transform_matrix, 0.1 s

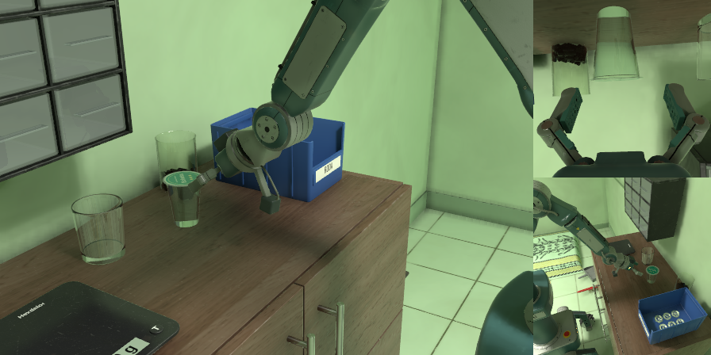R 617 -92 102, 76 -12 -63, 16 99 1, 70. Camera 77 693 489, 44 -81 -38, -88 -47 -2
matrix: -0.626 0.160 0.763 0.617 0.106 0.987 -0.120 -0.092 -0.773 0.006 -0.635 0.102; gripper: 0.070

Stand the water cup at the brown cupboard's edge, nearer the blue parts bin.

matrix: -0.557 0.160 0.815 0.630 0.094 0.987 -0.129 -0.095 -0.825 0.005 -0.565 0.109
